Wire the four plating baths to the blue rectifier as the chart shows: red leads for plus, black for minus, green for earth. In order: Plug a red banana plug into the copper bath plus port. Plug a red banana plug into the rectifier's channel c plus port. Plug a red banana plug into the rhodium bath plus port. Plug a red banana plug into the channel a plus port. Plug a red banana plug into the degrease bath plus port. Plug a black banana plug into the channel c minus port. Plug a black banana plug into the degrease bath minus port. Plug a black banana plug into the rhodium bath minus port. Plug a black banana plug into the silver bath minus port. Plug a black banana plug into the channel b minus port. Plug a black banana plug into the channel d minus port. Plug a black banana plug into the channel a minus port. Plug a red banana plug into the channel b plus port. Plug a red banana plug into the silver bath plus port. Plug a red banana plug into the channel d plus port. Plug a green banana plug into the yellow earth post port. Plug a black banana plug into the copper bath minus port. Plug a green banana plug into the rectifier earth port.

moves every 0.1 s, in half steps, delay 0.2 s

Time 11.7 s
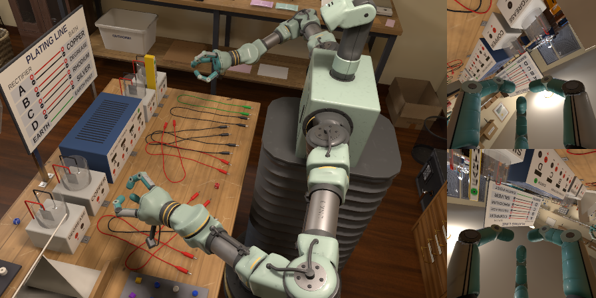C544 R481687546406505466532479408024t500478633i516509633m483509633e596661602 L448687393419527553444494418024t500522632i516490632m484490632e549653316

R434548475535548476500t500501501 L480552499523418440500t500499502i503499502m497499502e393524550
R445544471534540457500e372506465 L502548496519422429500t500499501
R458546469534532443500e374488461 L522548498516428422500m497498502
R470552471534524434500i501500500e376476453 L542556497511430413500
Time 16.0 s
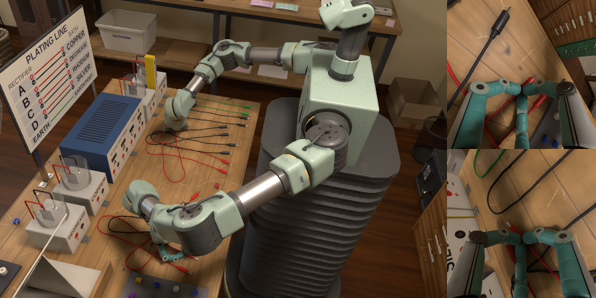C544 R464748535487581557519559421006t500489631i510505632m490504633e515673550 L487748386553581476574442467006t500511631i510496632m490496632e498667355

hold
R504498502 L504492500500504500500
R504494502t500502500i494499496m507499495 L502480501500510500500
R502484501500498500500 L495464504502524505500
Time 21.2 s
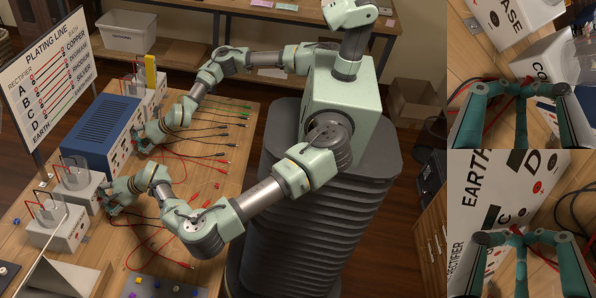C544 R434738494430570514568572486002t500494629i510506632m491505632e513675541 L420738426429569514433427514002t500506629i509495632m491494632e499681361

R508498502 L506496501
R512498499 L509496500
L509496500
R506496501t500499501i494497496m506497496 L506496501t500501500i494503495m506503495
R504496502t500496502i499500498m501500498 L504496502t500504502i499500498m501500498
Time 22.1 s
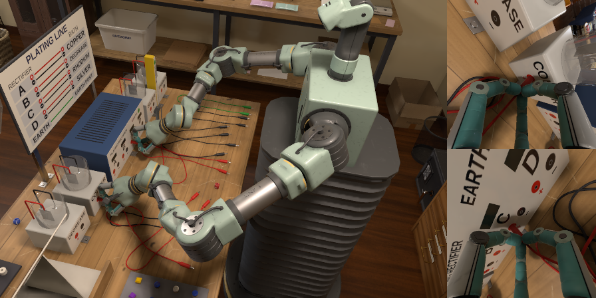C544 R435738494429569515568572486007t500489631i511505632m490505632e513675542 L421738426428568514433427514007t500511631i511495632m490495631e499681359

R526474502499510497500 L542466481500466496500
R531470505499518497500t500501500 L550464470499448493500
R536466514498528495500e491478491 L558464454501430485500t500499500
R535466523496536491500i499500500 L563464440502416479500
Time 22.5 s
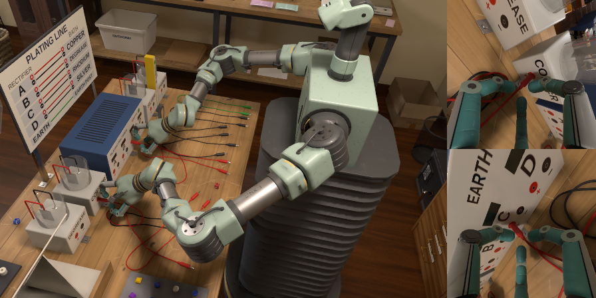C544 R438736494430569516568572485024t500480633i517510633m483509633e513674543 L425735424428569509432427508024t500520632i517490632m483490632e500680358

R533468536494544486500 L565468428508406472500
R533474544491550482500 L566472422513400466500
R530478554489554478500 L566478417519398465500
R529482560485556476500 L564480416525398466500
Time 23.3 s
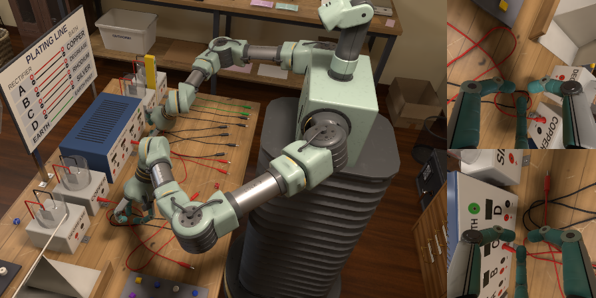C544 R448729506454581536563559449023t500480633i517510633m483509633e511666543 L444728401466587466441452436023t500519632i517490632m483490632e497671358

R515516549492566494500 L574512444516392495500
R512524542500566500500 L573518450504390497500
R511528535508562502500 L571522458488392496500
R509528530514556503500 L570526466478394491500
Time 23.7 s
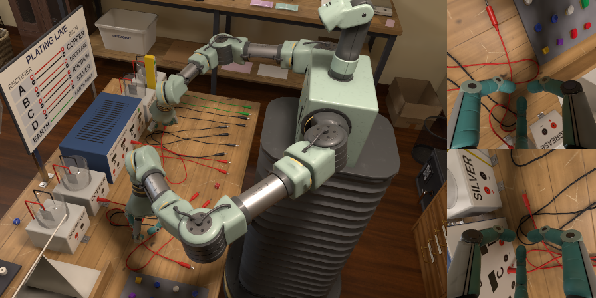C544 R452730516478589540541546421023t500480633i516510633m483509633e511664544 L458729388497596471494471405023t500519632i517490632m483490632e502666349

R508528527519548503500 L563528470470398484500
R508526524519542503500 L558528472466404478500
R507524522517536502500 L549528476468414474500
R506522519512530502500 L541526478476426476500
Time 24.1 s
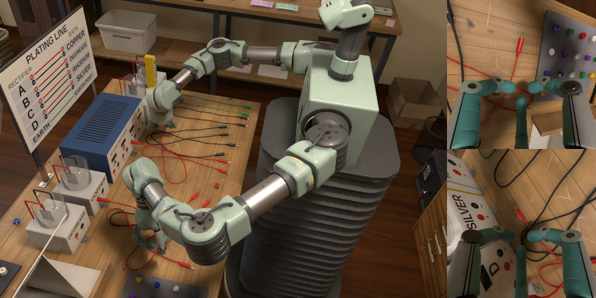C544 R453735521491587549516550415023t500480633i516510633m483509633e509666537 L468733382517593468542464416023t500519632i517490632m483490632e502663348

R505522516508522502500 L532524483485440481500
R506518514504516500500 L523520487491454486500
R504512509 L515514492495470493500
R503506506 L511510497
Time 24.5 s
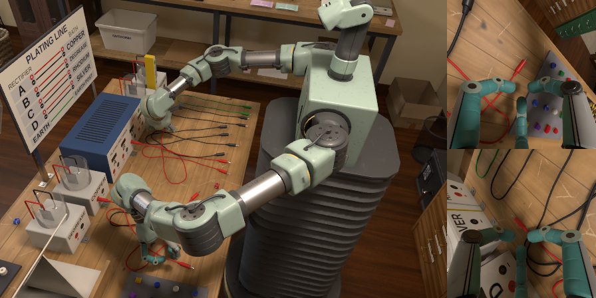C544 R454740525502581558497558419023t500480633i516510633m483509633e508669530 L477739377547583470570444455023t500519632i517490632m483490632e499662352

R504504505500502500500
R504500502
hold
hold
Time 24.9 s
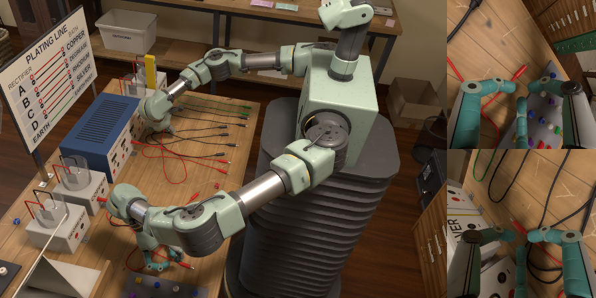C544 R454742526505581559494559419023t500480633i516510633m483509633e508671528 L479741376553581474573441466023t500519632i517490632m483490632e499664353

hold
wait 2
R505512512 L511506508502494501500
R507524522499502502500 L520514513502488501500
R507524522 L525520513502486501500
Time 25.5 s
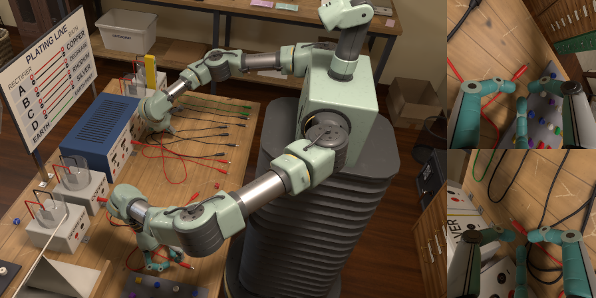C544 R454742526505581559493559420023t500480633i516510633m483509633e508671528 L479741376553581474573441465023t500519632i517490632m483490632e499664353

R506514514 L524520510
R504510509 L521520504500494500500
R506512510t500504500i497497500m504498500 L519520499t500496500i497502500m503502500
R504512509t500505500i496497500m505498500 L515514497t500495500i496502500m504502500
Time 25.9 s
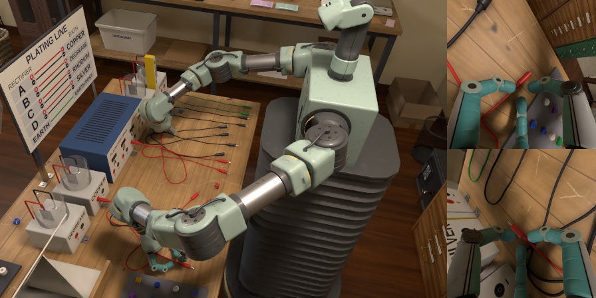C544 R455746528505581558492559419023t500480633i516510633m483509633e508673529 L482745378554581478575441469023t500519632i517490632m483490632e500665351

R504508509t500505500i496497500m505498500 L510510498i496502500
R505506507t500504500i495498500m505498500 L506504501t500496500i496502500m504502500
R505506507t500504500i495498500m505498500 Lt500496500i496502500m504502500
R504506505t500504500i495498500m505498500 L504504500t500496500i496502500
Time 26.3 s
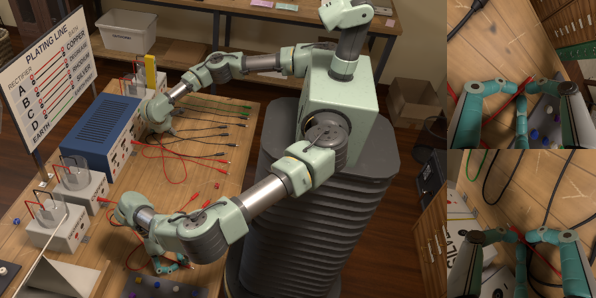C544 R455747529505581558492559419015t500485633i514507633m486507633e509674529 L484747378555581479576442470015t500515632i514492632m486493632e501667351

R504508505t500499500i495498500m505498500 L504504500t500501500i496502500m504501500
Ri499501499m503500499 L504506500i500499500m504501500
R504508505t500504498i495499497m505499497 Lt500499499i498500499m501500499
Rt500506498i493498496m506499496 L504506500t500496498i495501497m504501497
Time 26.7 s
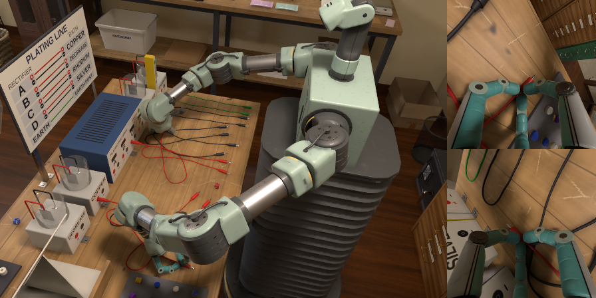C544 R455747530504581558492558419008t500488633i511505634m489505634e509675529 L484748378555581479576442470008t500512632i511494632m489495632e501667351

Ri493498496
Rt500504498
hold
hold
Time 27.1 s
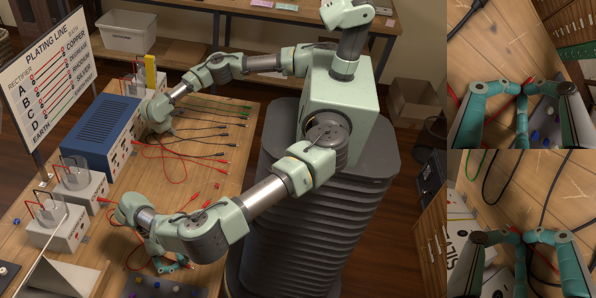C544 R455748530504581558492558419006t500490632i511505633m490504633e509675529 L484748378554581479576442470007t500512631i511496632m490496632e501667351

R504502505 L504494502498504499500
R506494505 L503480504500510500500
R507484508500496500500 L498466512502526505500t500499501
R509470514498490499500 L492452523505542512500i495502497m505501497
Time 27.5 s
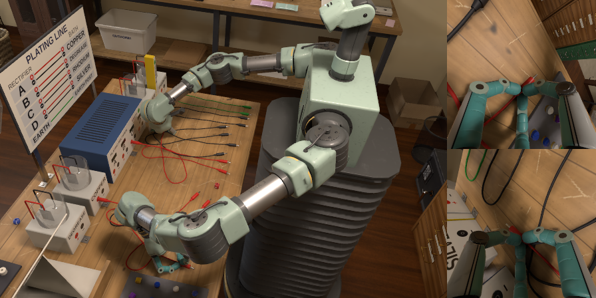C544 R455748530505581558492558419005t500491630i511504633m490503632e509675529 L484748378554581479575442470006t500511630i510495632m490496632e501667351

R511458522496480500500i493498496m506499497 L486444536512562520500t500499500i495502496m506502496
R516450531489472499500t500502500i492498495m507498496 L477442544520578526500i494502496
R522446543485464499500t500502499i492497494m508498495 L467446555528592528500
R525446556480458499500t500503499i491497494 L459450562532600526500
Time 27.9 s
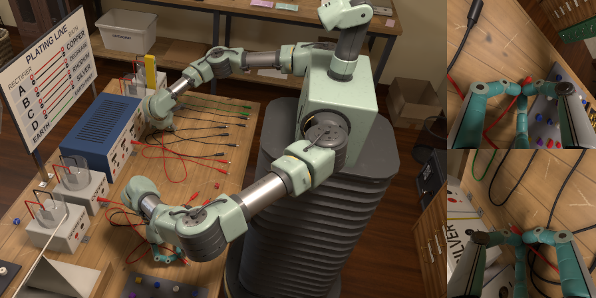C544 R455744532501582557498557418004t500492630i511504633m490503632e509672535 L482741381542586470569449449005t500510631i509496632m490496632e501664350

R529450574479450496500t500502498i490496493m509497494 L449456571529606518500t500498499m507502495
R531454586482442495500t500502498m510497493 L446460578522610509500t500496497i492504495m508503495e485522524
R535458597490436497500 L441466587512614504500t500495497i491504494m509504494e467522550
R535464602497434501500 L441472596497614501500e456528572
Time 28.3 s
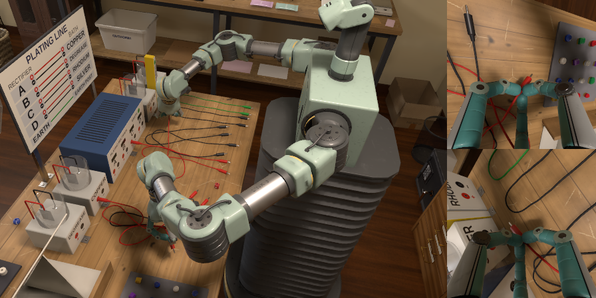C544 R459736541489588547520548415002t500493630i510503633m490502632e516666554 L474734391512595471533468411005t500510631i509496632m490496632e502662349

R534474599506432505500 L441480604485614503500e445526596
R531484591515434510500m510498494 L443488613475612509500t500497499
R528494580518434516500 L445496618468610517500
R522500570520436522500 L448502622467608524500
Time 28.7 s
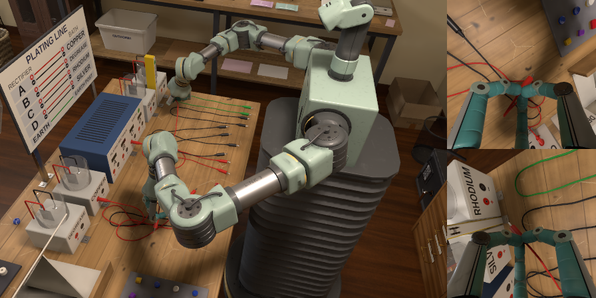C544 R464730557472588539550548428002t500493630i510503633m490502632e532664575 L463730407491594468473467410002t500508629i509496632m491496632e496666359

R517508563519438524500 L448508626469606529500i491504494m509504494
R511512556517440524500 L447512628473606533500
R506516548513444523500 L446518625481608535500
R503514538510456516500 L453516602489592530500
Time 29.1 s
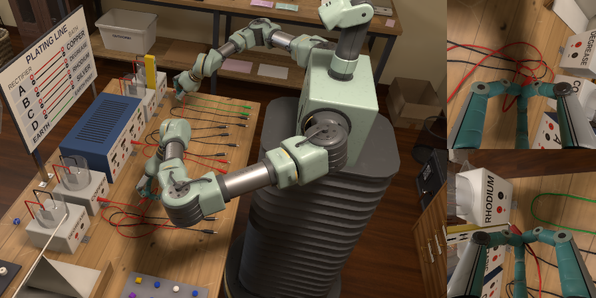C544 R466731569449579534565561455002t500493630i510503633m490502632e549667588 L453730428458585467433447448002t500507629i509496632m491496632e489672376

R500508522506472510500 L470510561494560520500
hold
L495500504
Rt500500501i493499495m507500496 L501500498t500499500i493502496m507502496
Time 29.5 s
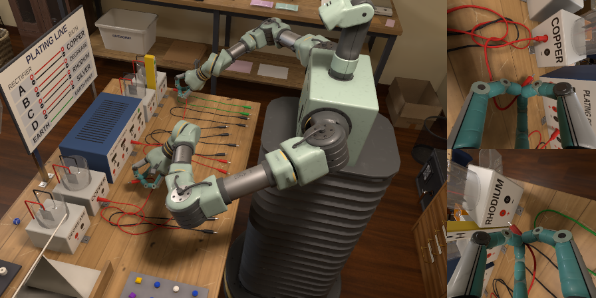C544 R466733575436573524568568474002t500493630i510503633m490502632e562669594 L445732444436575487426434487002t500507630i509497632m491496632e491683382

Rt500498502i496501498m504501499 L502498496502500501500
Ri496500498 L504498497502500501500
Rt500501499i492498495m507499496
Rt500505497i490495493m510496493 Lt500498500
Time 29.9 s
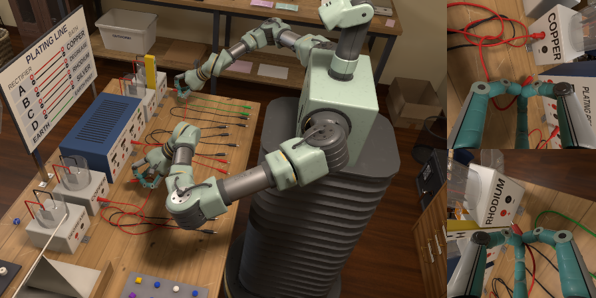C544 R466734575435573524568569475003t500492631i510504633m490503632e562669594 L445733445434575489426433488002t500507630i509497632m491496632e491684381

hold
hold
R507492495t500501499i492497494m509498494 Lm507503495
R518488491499500497500t500495501i499501497m502501497
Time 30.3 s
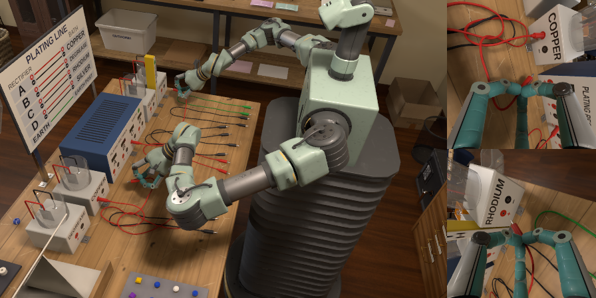C544 R466734575435573524568569475002t500493630i509504632m490503633e562669594 L445733445434575489426433488001t500507630i509496633m491496633e491684381

R534478486499500493500t500489503i506505500m495505500
R550470481497500489500t500488503i508506501m493507500
R561462478496500487500i508505501m492506501
R568462474494500486500i504502501m496503501
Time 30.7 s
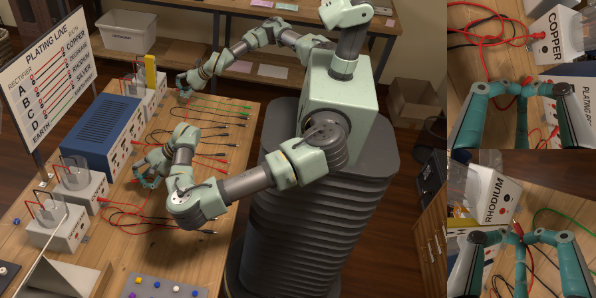C544 R469732574437574523569567474011t500486632i512507632m489506632e564668595 L445733445434575489426433488002t500507630i509496633m491496633e491684381

R562464476496500487500
R551472479497500489500
R532480485497500492500
R518488491
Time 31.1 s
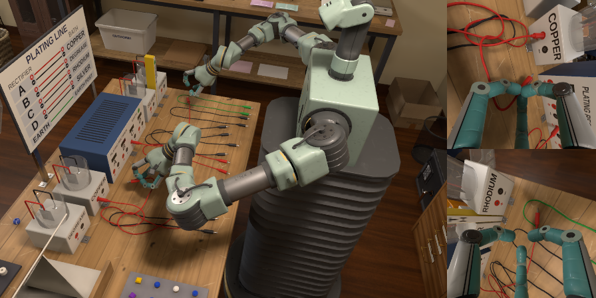C544 R478727570442579521574562472023t500480633i517510633m483510633e569664597 L445733444434575489426433488002t500507630i509496633m491496633e491684381

hold
hold
hold
hold
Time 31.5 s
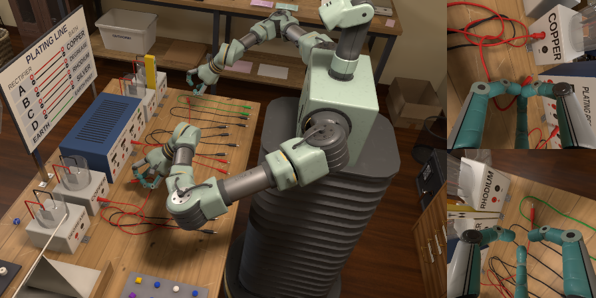C544 R482725569445581520576559472024t500480633i517510633m483510633e570662598 L445733444434575489426433488002t500507630i509496633m491496633e491684381

hold
R500496496
hold
hold
R502496496
R502496496
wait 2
L500496500501506498500
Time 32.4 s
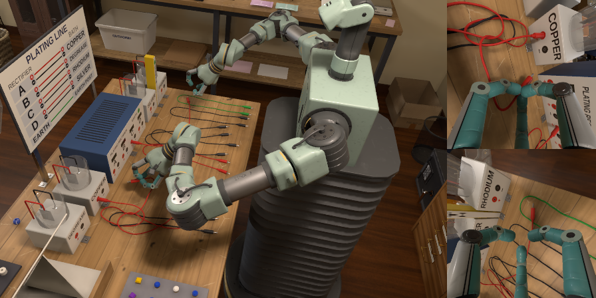C544 R482725568445581520576559472024t500480633i517510633m483510633e570662598 L445733445434575489426433488002t500507630i509496633m491496633e491684381

L496496503502512496500
L488496510502522496500
L482502518502532496500
L473510531500540504500
L468518540502544514500
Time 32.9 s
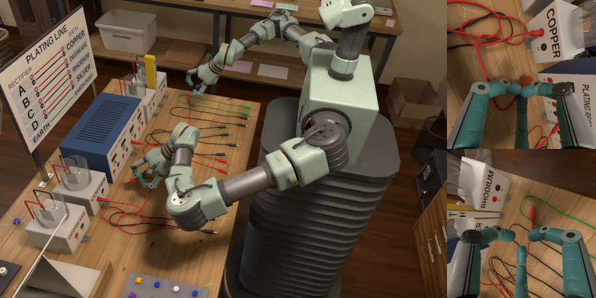C544 R482725568445581520576559472024t500480633i517510633m483510633e570662598 L444733445435576493425435492002t500507630i509496633m491496633e491683380

L466524539502540517500t500498499i492503495m508503495
L466524530502532514500t500497499i491504494m509504494
L470516518502520510500t500497498i490504493m510504493
L477508510t500496498i490505493m510505493
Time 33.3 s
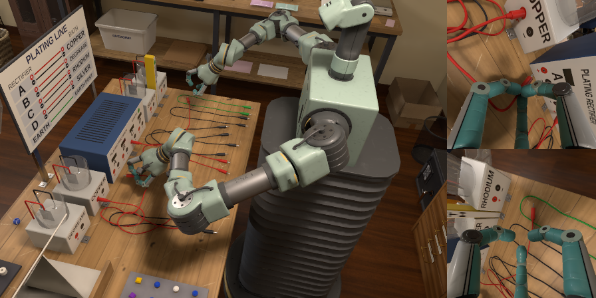C544 R482725568445581520576559472024t500480633i517510633m483510633e570662598 L440735451433574506427432506002t500507630i509496633m491496633e492684378

L484502505t500498499i492503495m508503495
L490498502
L494496499
L496496498
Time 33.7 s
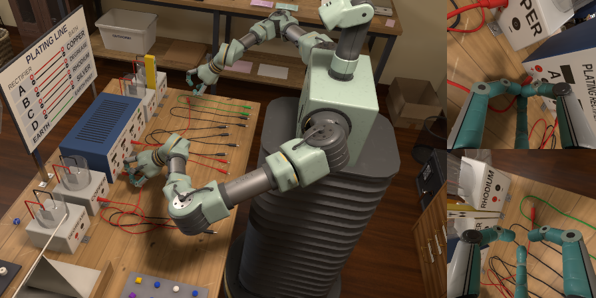C544 R482725568445581520576559472024t500480633i517510633m483510633e570662598 L434738455430570514432428514001t500507630i509496633m491496633e492685379

hold
hold
hold
hold
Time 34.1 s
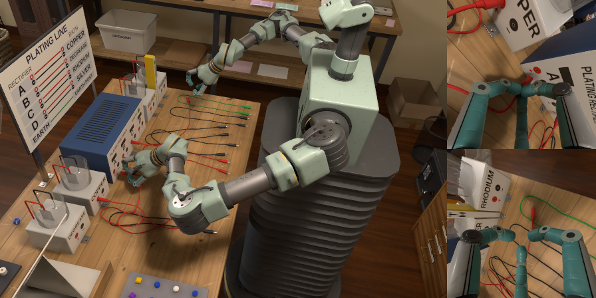C544 R482725568445581520576559472024t500480633i517510633m483510633e570662598 L433738455430570515432428514001t500507630i509496633m491496633e492685379

hold
hold
L502498496
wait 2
L501500498501498507500
L498500499502496514500
L497502501502496514500
L495500502
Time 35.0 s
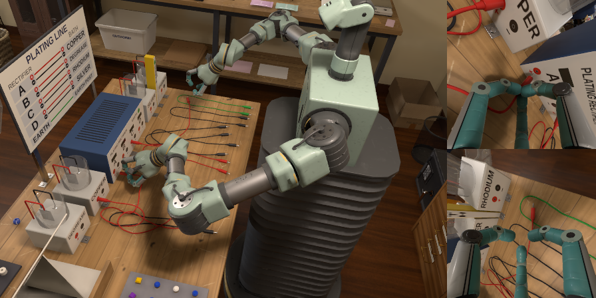C544 R482725568445581520576559472024t500480633i517510633m483510633e570662598 L433738455429568514433427513001t500507630i509496633m491496633e492685379

L490498502
L487496502
L484496501
L481496501
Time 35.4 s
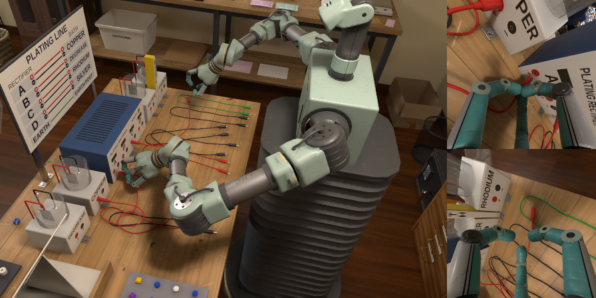C544 R482725568445581520576559472024t500480633i517510633m483510633e570662598 L431738455425565514437424512001t500507630i509496633m491496633e493687380

L479496501
L477494501t500497499i491504494m509504494
L475494500i490505493m509505493
L473492499t500497498i489506492m510506492
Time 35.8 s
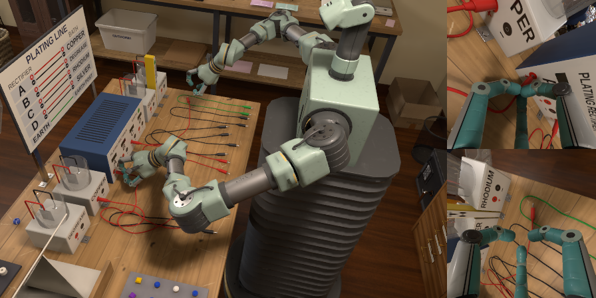C544 R482724568445581520576559472024t500480633i517510633m483510633e570662598 L429738456425565514436424512001t500506630i509496633m491495633e492687381

hold
hold
hold
hold
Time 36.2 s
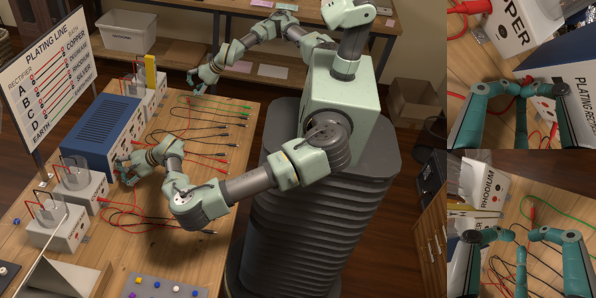C544 R483724568445581520576559472024t500480633i517510633m483510633e570662598 L427738456425565514436424512002t500506629i509495633m491494632e492686382

hold
R501496498t500496500i503502500m497502500 L497498496
L507498495
R498494499501498498500 L510498494
R500494500499496497500 Li490506493m510506493
R503494499499496497500 Lt500500499i494503495m506503495
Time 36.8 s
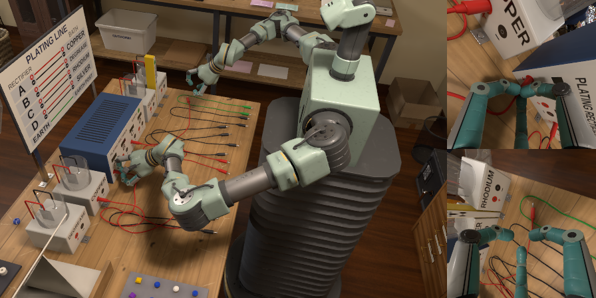C544 R482724568445581520576559472027t500478633i519511633m482511633e570662598 L427738456425565514436424512001t500506630i509495633m491495632e492686382

R504494500499496497500 L505498496t500503502i499500498m502500498
R503494499500494496500 L505496496t500512503i507494500m493495500
R502494501498494495500 L509494496500498500500t500512503i509493500m492493500
R500496500497492494500 L517486493500492500500t500509501m492494500
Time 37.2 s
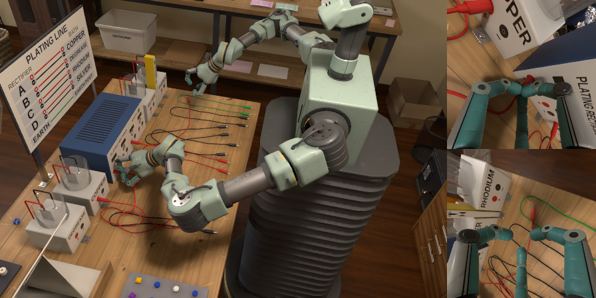C544 R482724569446582519577557473031t500476633i520512633m480512633e570661598 L427738456425565514437424512002t500508630i509497633m491496633e492686381

R499498502497492492500 L524478492501482498500i504498500m496497500
R500498504497490492500 L532472490502464496500i501499500m499500500
R499498506497490492500 L539470486501446494500
R501498507498490490500 L544470480500426491500
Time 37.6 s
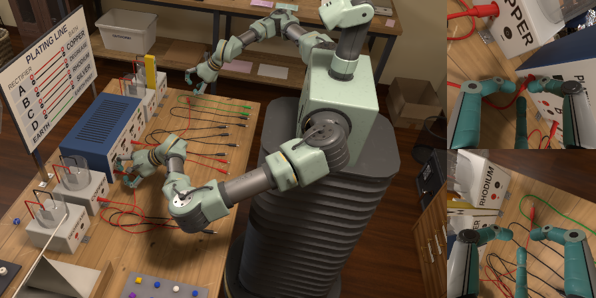C544 R482724569448584516580554476031t500476633i520512633m480512633e570661598 L429737455425565511436424510023t500520633i517490633m483490632e492687381

R501500507498490487500 L547472475502412488500t500499500
R501500507498490487500 L546476472503410486500
R499500506497490489500 L544478471506414485500e502522587
R499500506498490490500 L540482471508418484500e484480569
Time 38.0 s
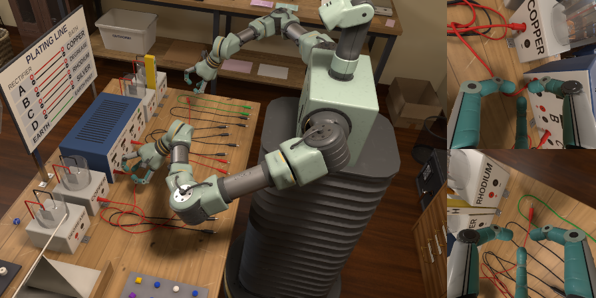C544 R482724570452587512585549480031t500476633i520512633m480512633e570660598 L436732451429568484433427484023t500520632i517490633m483490632e492691391

R499500506498488490500 L538482470511418483500e462420548
R499502506499488488500 L539482469516414483500e448372531
R501504507498486486500 L542482463520406483500e450350519
R500506509498486483500 L546482459526396484500e463370506
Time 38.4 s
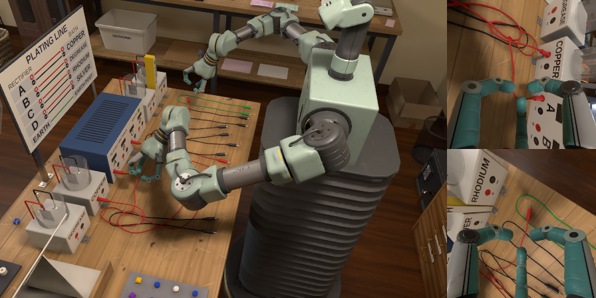C544 R482725572457590508589544484031t500476633i520512633m480512633e569659598 L443730446450576458442435451023t500519632i517490633m483490632e490690402

R500506509498484483500 L549484458532392487500
R498508508498482483500 L550488461534390491500
R496508507500482482500 L550492465536388496500
R497510505500482482500 L552496471533388502500
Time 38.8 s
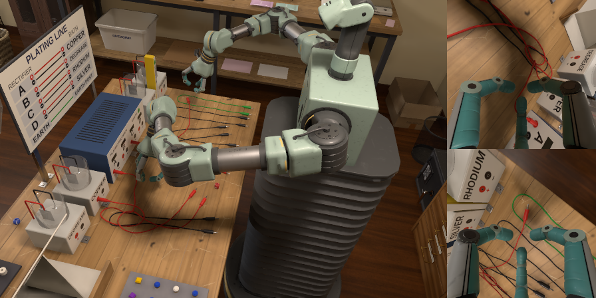C544 R482727574465594503593535491031t500476633i520512633m480512633e567658597 L451728440482585450474447419023t500519632i517490633m483490632e483668403

R497512505501482485500 L551498475529388504500e509490428
R498514504500482487500 L554502479525388509500
R498516504502484488500 L553506485518388509500
R499516502501484489500 L553510489511388508500e516506434
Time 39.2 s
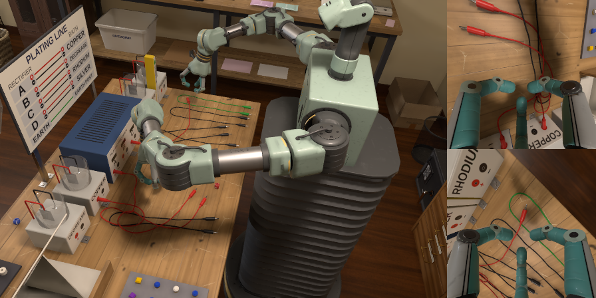C544 R481729575474597500597526501031t500476633i520512633m480512633e563658596 L460728435510593465529464411023t500519632i517490633m483490632e483662392

R499516502501484489500 L550512495505388503500e516506443
R499514502500486491500 L551514497501386498500e514510456
R497514501502486492500 L549516501498386490500
R497514501501488494500 L546518504498388483500
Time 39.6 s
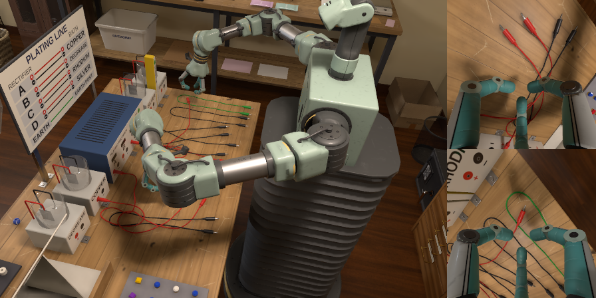C544 R481732576481598498598519510031t500476633i520512633m480512633e559659594 L469730434522596484579473445023t500519632i517490633m483490632e486662380

R499516502503488495500 L544520503500388478500
R500514500503488495500 L541522503503390472500
R500512500503490495500 L537522503510392469500
R500510500502492496500 L535522502514394469500
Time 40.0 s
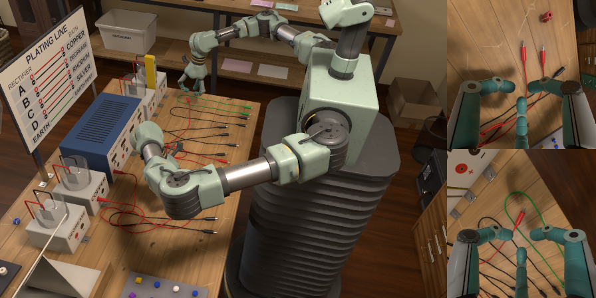C544 R480735576486599497597515518031t500476633i520512633m480512633e556660593 L476733435534594501594466503023t500519632i517490633m483490632e489663373

R500510500502494496500 L530522500518402474500
R501508498502494496500 L525520500518412478500
R501506498 L519520499516426486500
R503504499 L513516500511442492500
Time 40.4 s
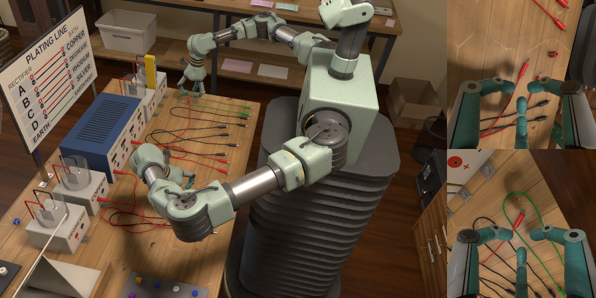C544 R480738576488599497597512522031t500476633i520512633m480512633e554662592 L482737437540588526574452548023t500519632i517490633m483490632e495668361

R502504501 L509514500506460497500
L506510501
L504508500
hold
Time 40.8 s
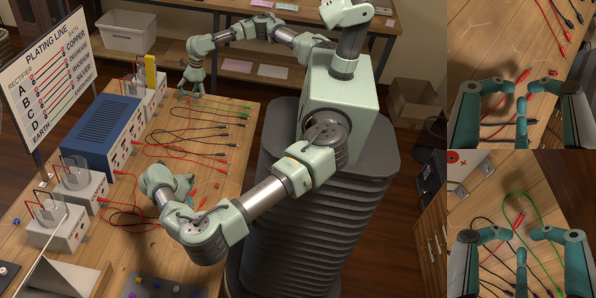C544 R480739576490599498596511525031t500476633i520512633m480512633e553662591 L484740437532582548545442568023t500519632i517490633m483490632e502671351

hold
hold
R501498498
R495510504
